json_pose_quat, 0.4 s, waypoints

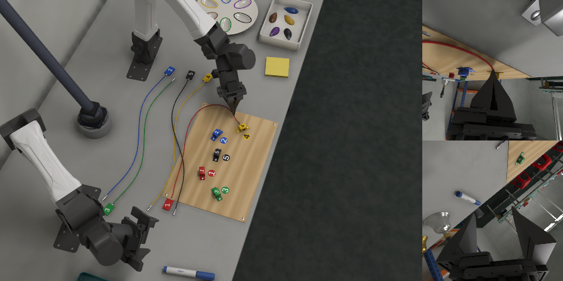R 302 -344 132, 71 32 -63, 7 86 51, 75. L 404 138 22, 34 -57 -75, 88 48 4, 0. Camera 578 -748 1340, -14 50 -86, 97 25 -1
{"right": {"position": [0.302, -0.344, 0.132], "rotation": [0.360, 0.135, 0.893, 0.233], "gripper": 0.075}, "left": {"position": [0.404, 0.138, 0.022], "rotation": [0.315, 0.483, 0.800, -0.168], "gripper": 0.000}}

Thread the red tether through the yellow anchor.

{"left": {"position": [0.409, 0.133, 0.022]}}
